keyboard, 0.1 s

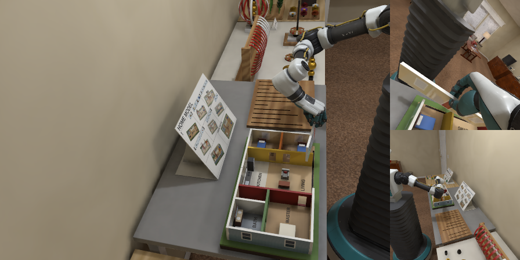R 368 880 1069, 9 99 -4, 91 -10 -40, 3, tips 15 38 124, 23 55 125, 7 55 124, -10 40 60, -21 39 54. Base. Camera 1078, -7 62 78, 99 12 0

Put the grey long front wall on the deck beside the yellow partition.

> x3 B 4 2 2.2
